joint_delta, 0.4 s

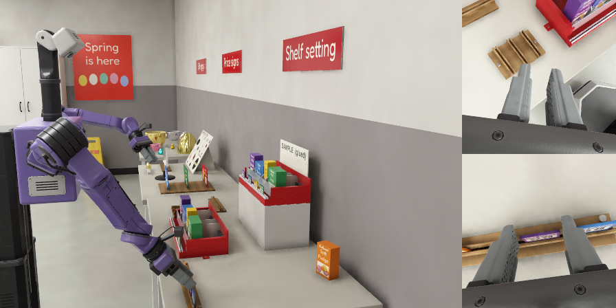R joints 149 66 -20 124 -17 32 112, 447 -407 52, 68 -1 -74, -1 -100 0, 49. L joints 61 119 108 119 123 58 -79, 401 432 249, 49 -50 -71, -71 -70 0, 20. Torso joints 787. Base. Camera 293 -1560 628, 23 96 -18, 97 -24 0

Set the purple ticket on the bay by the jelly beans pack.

R466520529485498503485500 L500500500500500500499500 B500500500
